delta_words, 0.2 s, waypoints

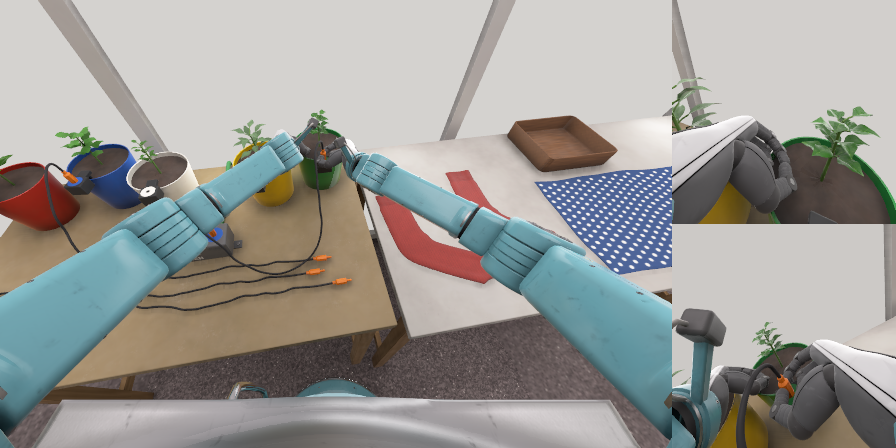R -44 438 538, -83 46 31, 39 9 92, 1, tips 17 35 104, 20 58 107, 6 45 62. L -95 466 615, 46 69 55, 76 1 -65, 0, tips 17 -39 105, 20 -50 107, 6 -44 67. Base. Head 0 54. Camera 592, 0 81 59, 100 0 0

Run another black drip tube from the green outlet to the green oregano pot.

R right 1 down 1 tipnear 2 ccw 1 tipleft 1 open 1t500499500i499501500 L left 1 down 2 tipnear 1 tipright 1t501498499i500500500m500500502 B500500500
